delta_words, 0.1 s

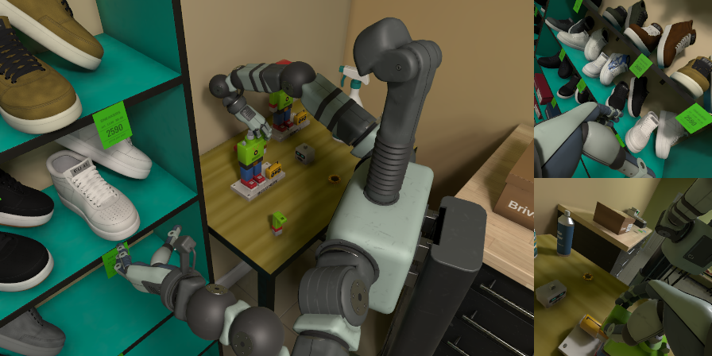R -8 795 1115, 26 93 26, 71 0 -70, 30, tips 13 18 105, 20 60 106, 6 61 105, -8 34 51. L -191 549 465, -16 12 98, 94 -30 19, 81, tips 13 10 103, 18 -89 104, 3 -89 105, -11 -90 102. Base. Camera 986, 1 66 75, 100 -1 0

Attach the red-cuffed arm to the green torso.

R right 0 close 1t500500500i500500500m500500500r500500504 L right 0 tipaway 0 B500500500
